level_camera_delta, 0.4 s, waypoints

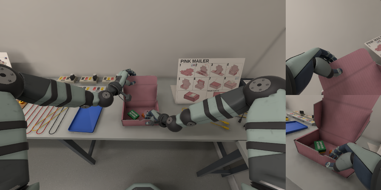R 22 584 343, -57 82 -1, -2 0 100, 19, tips 13 24 105, 18 55 105, 3 56 105, -10 56 102. L -48 390 480, 56 58 59, 1 71 -71, 27, tips 13 -19 105, 17 -59 105, 3 -59 105, -10 -60 102. Base. Head 0 47. Camera 1446, 0 73 68, 100 0 0

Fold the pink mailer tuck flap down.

R499500500500499499486t500508500i500492500m500494500r500492500 L499499501499501499485t500493500i500510500m500508500r500508500 B501500500
